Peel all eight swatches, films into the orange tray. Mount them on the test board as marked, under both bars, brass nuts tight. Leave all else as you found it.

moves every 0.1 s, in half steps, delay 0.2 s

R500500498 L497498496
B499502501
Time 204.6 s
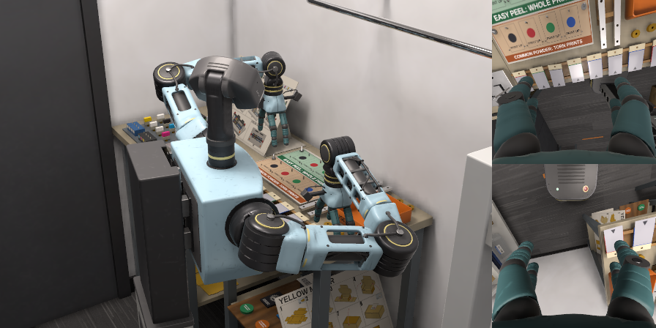C526 R554720604500600500469500595112t519434631i519566631m481566631r481434631e574690535 L517698708500600500531500405112t519566631i519434631m481434631r481566631e443650691

B497508503
R496498499 B495516507
R494498501 B492524511
L495502505 B488532514
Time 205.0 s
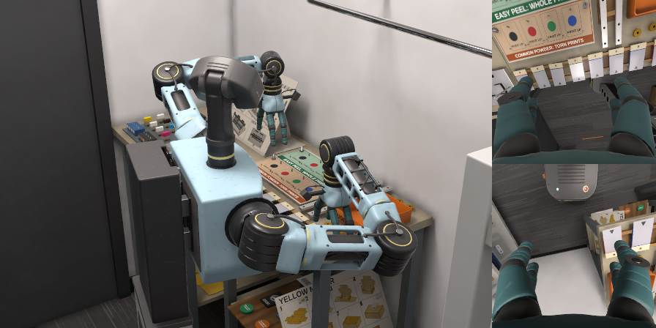C526 R552721607500600500468500595112t519434631i519566631m481566631r481434631e572690539 L514698710500600500532500405112t519566631i519434631m481434631r481566631e439650693

B485539517
B484545520
B482550523
B480554524
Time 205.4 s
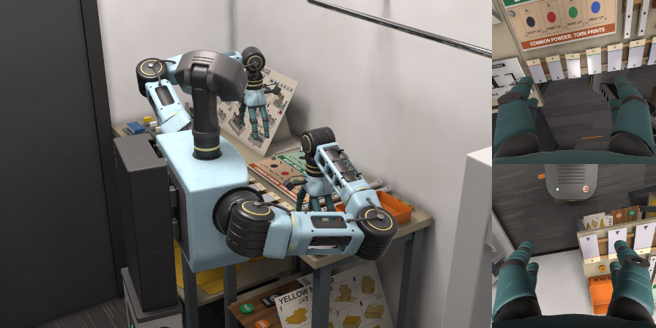C526 R539721624500600500463500593112t519434631i519566631m481566631r481434631e563690557 L497698725500600500537500407112t519566631i519434631m481434631r481566631e423650704

B478558526
B478560527
B477561528
B477561527
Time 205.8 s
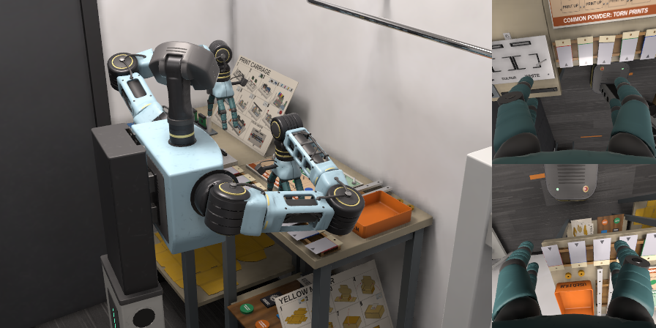C526 R519721649500600500456500590112t519434631i519566631m481566631r481434631e548690583 L469698747500600500544500410112t519566631i519434631m481434631r481566631e397650720

B477561527
B479558526
B480555525
B482550522
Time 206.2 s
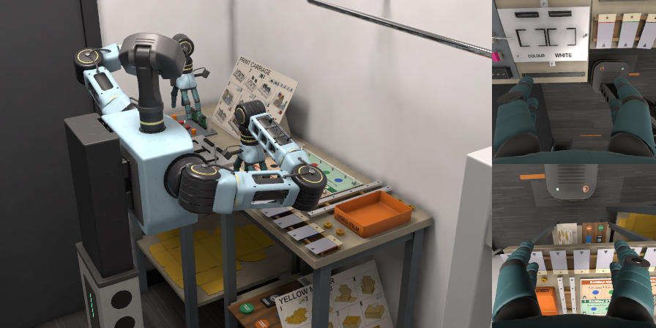C526 R495721674500600500449500586112t519434631i519566631m481566631r481434631e530690610 L437698767500600500551500414112t519566631i519434631m481434631r481566631e368650735

B483545520
B486539517
B488533515
B491525511
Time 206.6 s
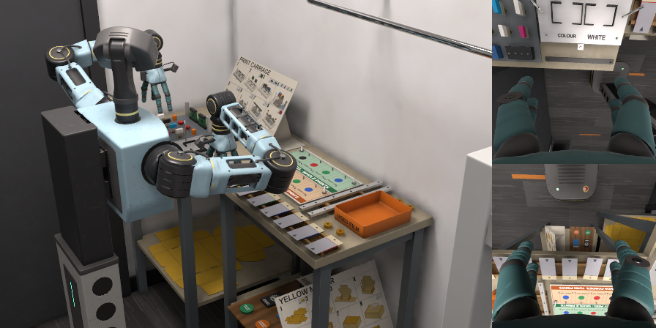C526 R477721690500600500445500583112t519434631i519566631m481566631r481434631e518690625 L415698779500600500555500417112t519566631i519434631m481434631r481566631e351650742

B494517508
B497508504
hold
hold
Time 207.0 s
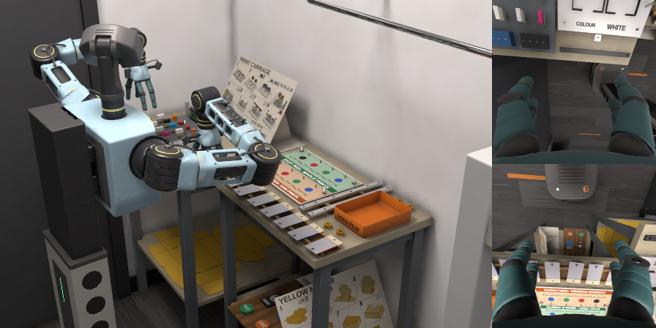C526 R467721698500600500442500582112t519434631i519566631m481566631r481434631e508690636 L402698786500600500558499418112t519566631i519434631m481434631r481566631e337650747

hold
hold
hold
Le498522511
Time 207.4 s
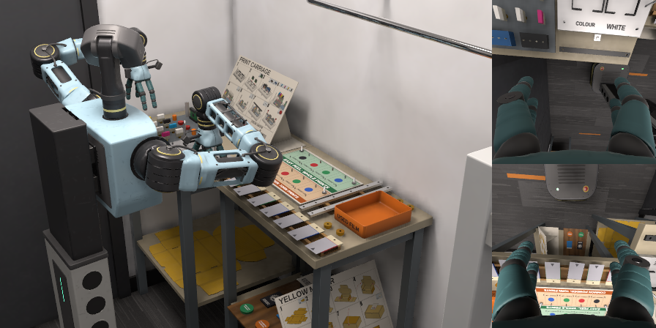C526 R468721697500600500442500582112t519434631i519566631m481566631r481434631e508690637 L403698785500600500558500418112t519566631i519434631m481434631r481566631e337650747

Le499554525
Le499578533
Le505584536
Le509576531
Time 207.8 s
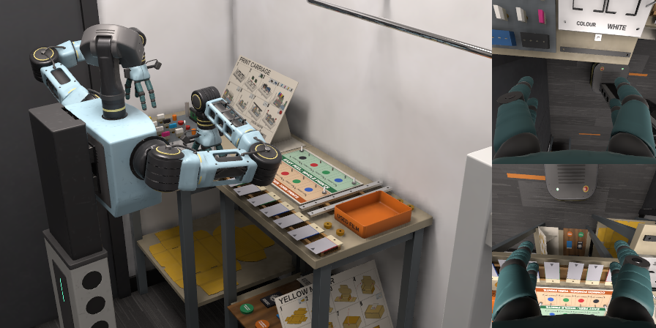C526 R468721697500600500442500582112t519434631i519566631m481566631r481434631e508690637 L403698785500600500558499419112t519566631i519434631m481434631r481566631e336657750

Le512564526
Le513554522
Le512544518
hold
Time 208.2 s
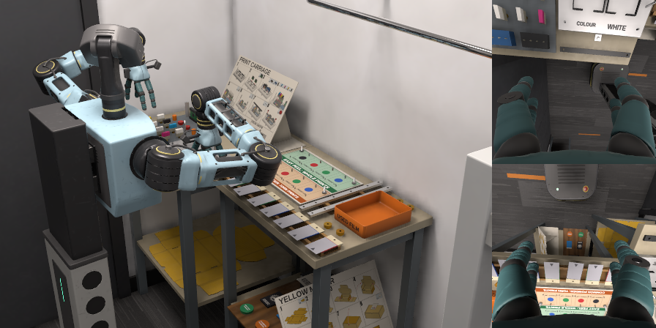C526 R468721698500600500442500582112t519434631i519566631m481566631r481434631e508690637 L403698785501600500558499419112t519566631i519434631m481434631r481566631e337668754

Le511526512
hold
Re498502500 Le510524508
hold
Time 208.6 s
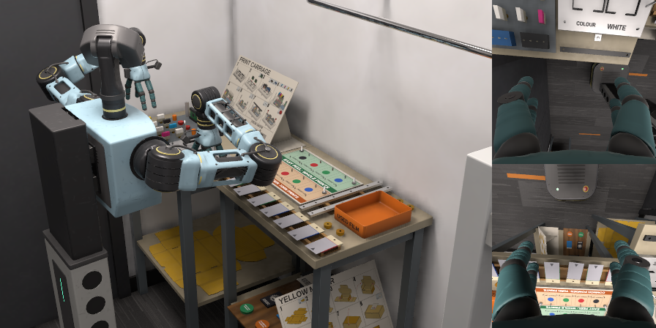C526 R468721697500600500442500582112t519434631i519566631m481566631r481434631e508690637 L403698785500600500558500418112t519566631i519434631m481434631r481566631e338672756

hold
hold
hold
hold
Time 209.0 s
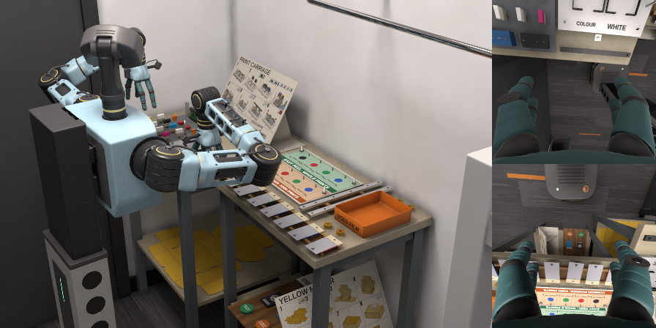C526 R468721697500600500442500582112t519434631i519566631m481566631r481434631e508690637 L403698785500600500558500418112t519566631i519434631m481434631r481566631e339674756

R505506497495484497500t500502500i500498500m500498500r500502500e504478499 L521506481t500498500i500503500m500503500r500497500
R511512496492464493500t500512500i500488500m500488500r500512500e508454498 L546516466502500498500t500488500i500512500m500512500r500488500
R520518496487446488500e509426502 L582528442502502498500t500488500i500512500m500512500r500488500
R523522495487436484500t500511500i500489500m500489500r500511500e507416503 L607538426503502495500t500489500i500511500m500511500r500489500
R527524494486430482500t500511499i500490499m500490499r500510499e501422504 L623542415503502495500t500489500i500511500m500511500r500489500
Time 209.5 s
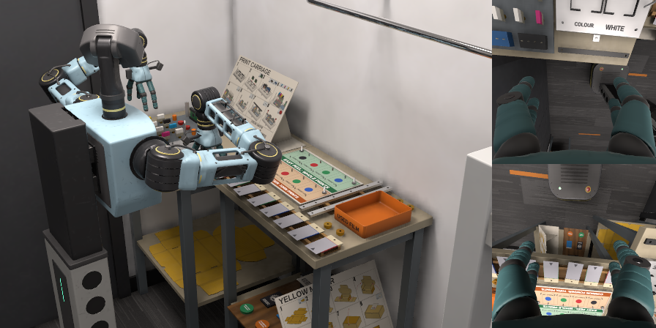C526 R469722697502600497433504574102t519442632i519559632m481559632r481441632e509684637 L407700783500600500558500418102t519559632i519441632m481441632r481559632e342674758

R527524492488428480500t500511500i500489500m500489500r500511500 L632546409503502493500t500489500i500511500m500511500r500489500e590506540
R527526492490428480500t500511500i500489500m500489500r500511500 L634548406503504493500t500489500i500511500m500511500r500489500e605508541
R525524493494426479500t500512500i500488500m500488500r500512500 L636546406503504493500t500489500i500511500m500511500r500489500e616504535
R525526491495426478500t500512500i500489500m500489500r500511500 L636546406503504493500t500489500i500511500m500511500r500489500
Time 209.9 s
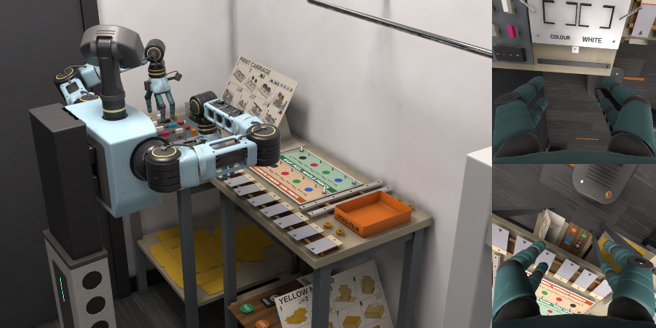C526 R473726697515599493411517542075t519455631i519547631m481547631r481453631e509674638 L427707770502600502557501418075t519545631i519454631m481454631r481546631e356675766

R525526491497426476500t500512500i500489500m500489500r500511500 L636546406502502491500t500489500i500511500m500511500r500489500
R525526491499428476500t500512500i500488500m500488500r500512500 L636546406502502491500t500488500i500512500m500512500r500488500
R525526491501428475500t500512500i500488500m500488500r500512500 L635546404502502491500t500488500i500512500m500512500r500488500
R525526491505426476500t500508500i500487500m500487500r500513500 L635548404503502493500t500489500i500513500m500513500r500487500
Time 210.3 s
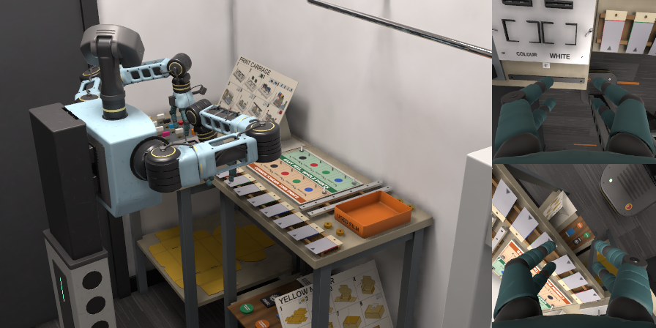C526 R478731696529596500404529501048t519470631i519534631m481534631r481466631e509673636 L450715756505600504555501417049t519531631i519466632m481466632r481534632e378677770

R525526491508426478500t500506500i500494500m500494500r500506500 L636548406503502493500t500494499i500506499m500506499r500494499
R525526491510426480500i500494500m500494500r500506500e521508443 L636548406504504491500t500496499i500506499m500506499r500494499
R527524490512428479500t500504499i500495498m500495498r500505498e522510432 L636548406t500496499i500505499m500505499r500495499e637514443
R527524490514428481500t500509497i500487496m500487496r500513496 L636548406504502491500t500492497i500513496m500513496r500487496
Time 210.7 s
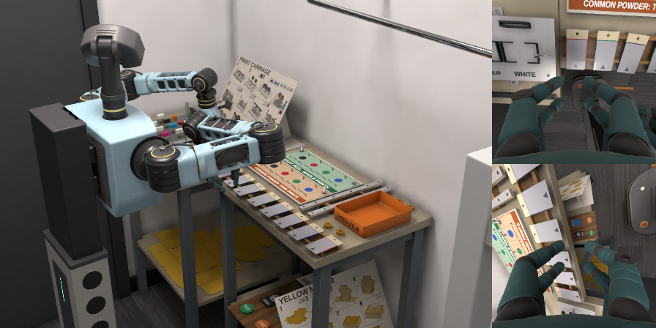C526 R483735696538591517417542464026t519480631i519522632m481522632r481478632e512673629 L473723741507600505555501416025t519519631i519478631m481478631r481522631e402681766

R524524489515432483500t500501500i500498500m500498500r500502500 L636546406504502491500t500498500i500505499m500505499r500495499
R520522490514440487500t500498501 L634548406504502491500t500493498i500512496m500512496r500488496
R515516493510454490500 L632546409504504491500t500504502i500496502m500496502r500504502
R509508496507472494500 L621542415
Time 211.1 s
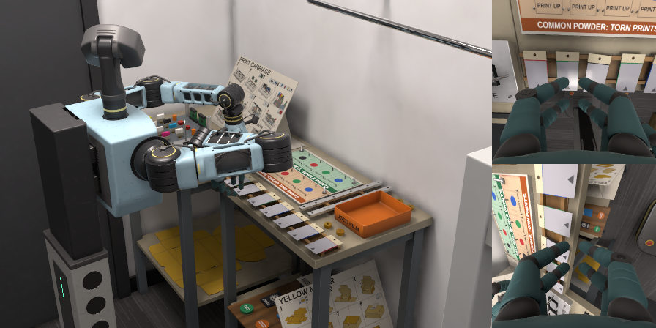C526 R487739695536585539442553438013t519485630i519515630m481515630r481485630e516674616 L495731727510599507553501415012t519514630i519486629m481486629r481513629e424683754

Rt500499500 L607536426502502491500
L584528441502502491500i500496501m500496501r500504501
L559520459
L534512477
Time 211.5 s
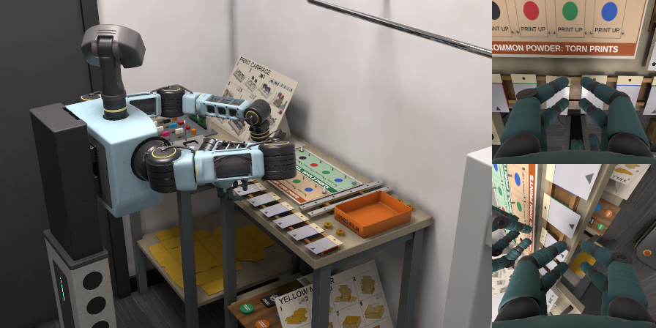C526 R489741694532582548454557432019t519482631i519518631m481518631r481482631e517674611 L516738713512599508552501415018t519517631i519483631m481483631r481517631e439684736

hold
hold
hold
hold
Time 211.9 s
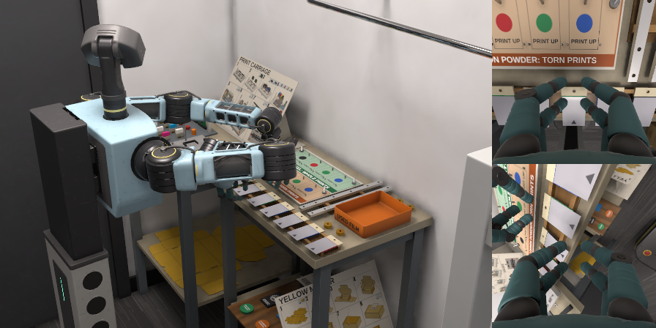C526 R489741694532582548454557432019t519482631i519518631m481518631r481482631e517674611 L522740709514599509552500414019t519518631i519482631m481482631r481518631e442685730

L498498500
hold
R496498499
hold
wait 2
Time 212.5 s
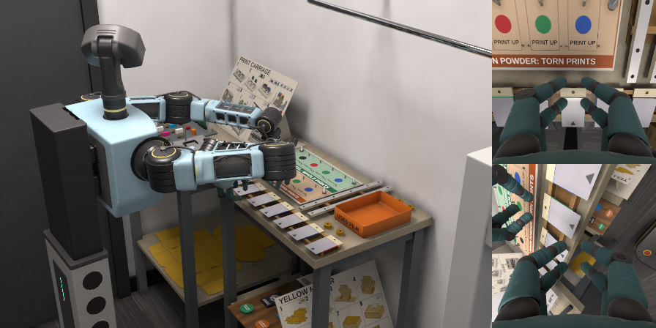C526 R489741694532582548454557432019t519482631i519518631m481518631r481482631e517674611 L522740709515599509552500414019t519518631i519482631m481482631r481518631e442685730

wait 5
L496498501
hold
hold
hold
R505518505 L496514501
R511538512 L494530501
R515548513 L494538501
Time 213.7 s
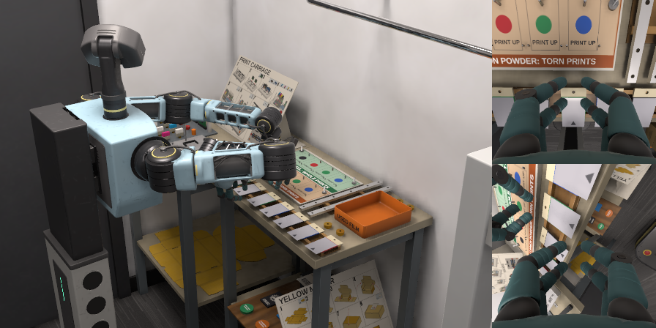C526 R489741694532582548454557432019t519482631i519518631m481518631r481482631e517674611 L522740710515599509552500414019t519518631i519482631m481482631r481518631e441685731

R513544514 L496536501
R509528506 L496532501
R503514504 L496526499
L498516498
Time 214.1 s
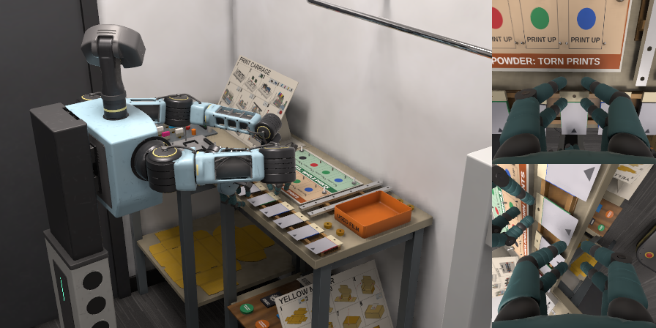C526 R491748697532582548454557432019t519482631i519518631m481518631r481482631e516678612 L522746710515599509552500414019t519518631i519482631m481482631r481518631e441687730

hold
hold
hold
R508506509 Lr500501501
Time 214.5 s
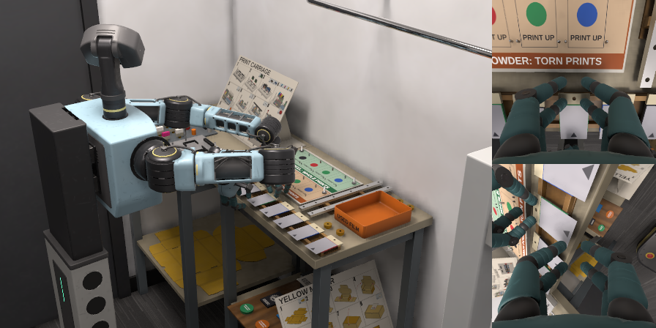C526 R492749697532582548454557432019t519482631i519518631m481518631r481482631e516679612 L522748710515599509552500414019t519518631i519482631m481482631r481517630e441688730

R514510518
R519510521 Lm500501501
R518508519
R520504516
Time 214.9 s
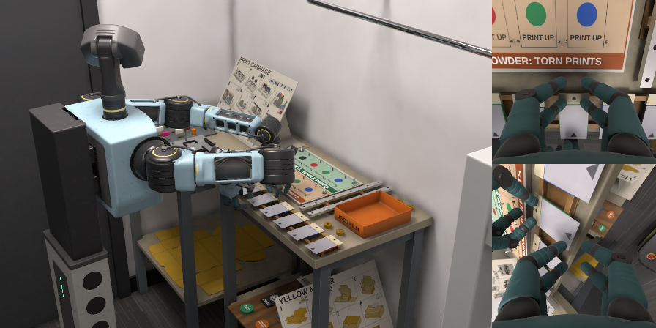C526 R493750698532582548454557432019t519482631i519518631m481518631r481482631e516679613 L522748710515599509552500414019t519518631i519482631m481481631r481517631e441688730

R519502512
R514500509 Lr500501501
hold
R502498502
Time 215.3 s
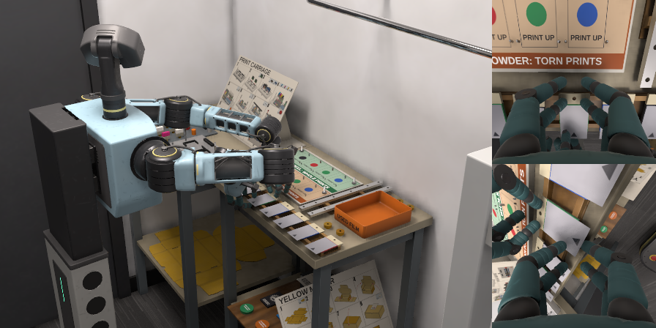C526 R497751701532582548454557432019t519482631i519518631m481518631r481482631e516680614 L522748710514599509552500414019t519518631i519482631m481482631r481518631e441688730

Lr500502501
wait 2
R500498498t500505500i500495500m500495500r500505500
hold
R499496496t500505500i500495500m500495500r500505500
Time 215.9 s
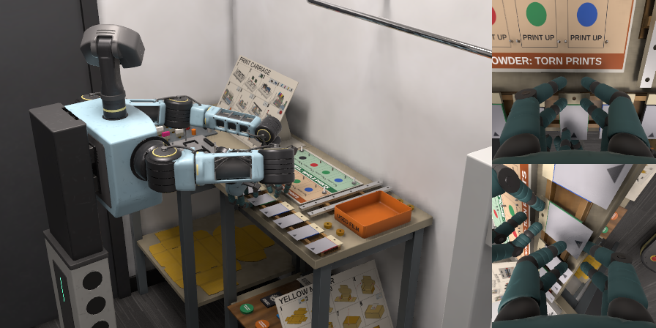C526 R497751701532582548454557432018t519483631i519517631m481517631r481483631e516679614 L522748710514599509552500414019t519518631i519482631m481482631r481518631e441688730

Rt500505500i500495500m500495500r500505500
R499496496t500505500i500495500m500495500r500505500
R499496496t500505500i500495500m500495500r500505500
R499496496t500505500i500495500m500495500r500505500 Lr500503501
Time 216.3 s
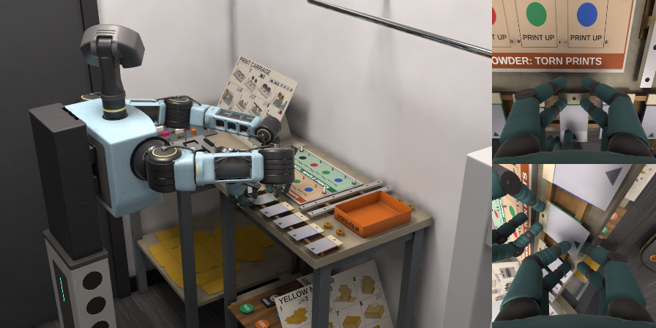C526 R497751701532582548454557432006t519489631i519511631m481511631r481489631e516679613 L522748710514599509552500414019t519518631i519482631m481482631r481518631e441688730

R499496496t500505500i500495500m500495500r500505500
R499496496t500506500i500494500m500495500r500505500
R499496496t500507499i500493499m500494499r500506499
R504490497t500504498m500495499r500505499
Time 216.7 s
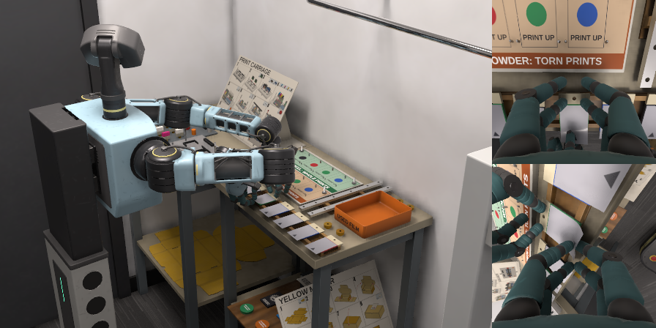C526 R497750700532582548454558432000t519493632i519508632m481507632r481493632e516679613 L522748710514599509552500414019t519518631i519482631m481482631r481518631e441688730

R506482501t500515492i500479489m500480490r500520490 Lm500500501
R509474504t500526484i500464475m500466476r500534476
R509468504t500533477i500456462m500458463r500542463
R507464503i500457463m500459464r500541464
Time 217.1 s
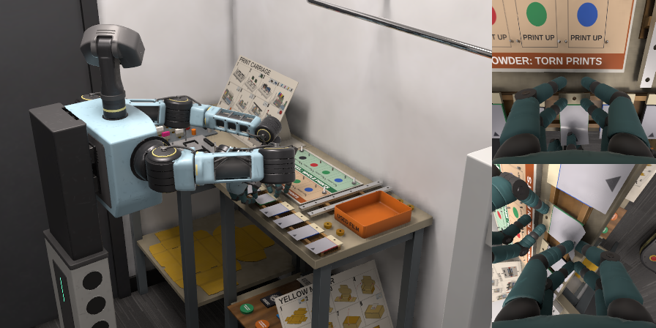C526 R498748700532582548454558432000t519493632i519507633m481505632r481495632e517677612 L522748710514599509552500414019t519518631i519482631m481482631r481518631e441688730

R505458503
R500454498
R497448486 L498504500
R502442461502502498500 L496488503
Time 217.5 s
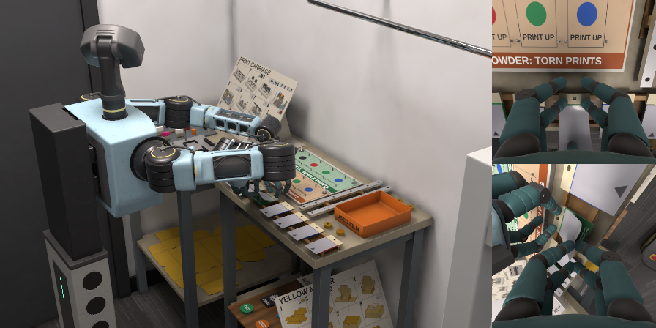C526 R499742701532582548454557432000t519494632i519507632m481505632r481495632e517675611 L522748710514599509552500414019t519518631i519482631m481482631r481518631e441688730

R513438436504506497500 L492472510
R541444405505508495500 L478466531500504498500
R568452388507510494500 L462470553500508498500m500500499r500499500
R602464393507510492500e458498341 L449484568500512500500r500498499
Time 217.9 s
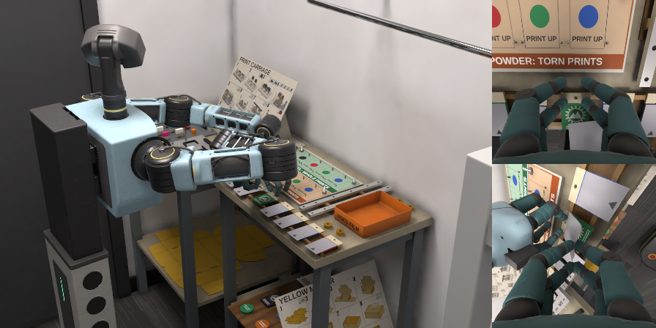C526 R502732692534580549454559434000t519494632i519507632m481505632r481495632e516670599 L521745711515599509551500414019t519518631i519482631m481482632r481520632e440687733

R626470410507510492500e451506363 L448492572500512500500
R648474438507510492500 L456498562500510502500
R658476456507510494500 L468500550
R665476467507510492500 L480500529500504502500
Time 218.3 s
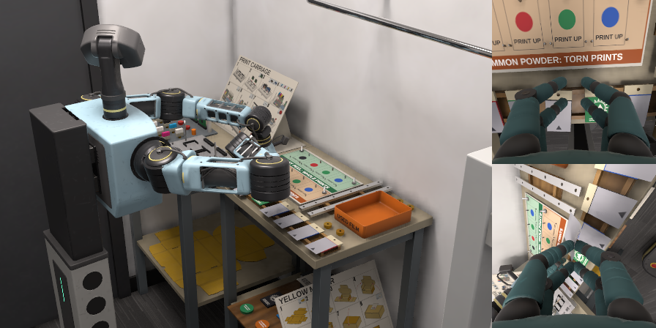C526 R518726678539577550453563439000t519494632i519507632m481505632r481495632e511670579 L514743721516598508546500411019t519518631i519482631m481482631r481518631e434686742

R665476469507510492500 L489500515
R666480471507510492500
R664486474507510492500
R654506482507510492500
